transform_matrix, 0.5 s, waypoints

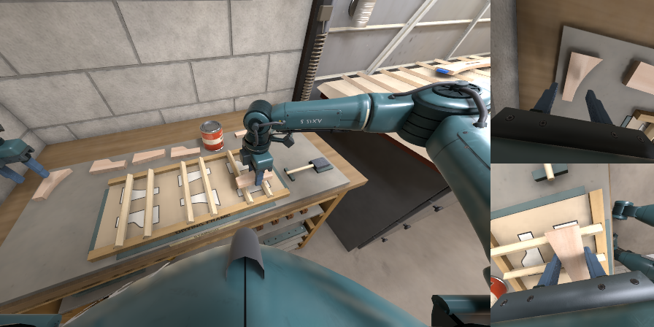R 444 -31 80, 1 0 -100, -94 -34 -1, 43. L 439 673 84, 0 1 -100, 33 -94 0, 54. Base. Head 0 46. Camera 110 0 482, 69 0 -72, 0 -100 0
right matrix: 0.339 -0.941 0.008 0.444 -0.941 -0.339 0.000 -0.031 0.003 -0.008 -1.000 0.080; gripper: 0.043
left matrix: 0.943 0.333 0.003 0.439 0.333 -0.943 0.005 0.673 0.004 -0.004 -1.000 0.084; gripper: 0.054
base: 0.000 0.000 0.000
head: 0.000 0.803

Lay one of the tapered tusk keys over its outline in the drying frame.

right matrix: 0.339 -0.941 0.008 0.444 -0.941 -0.339 -0.001 -0.032 0.003 -0.008 -1.000 0.063; gripper: 0.033
left matrix: 0.940 0.342 0.006 0.438 0.342 -0.940 -0.004 0.671 0.004 0.006 -1.000 0.048
base: 0.000 0.000 -0.001
head: 0.001 0.801
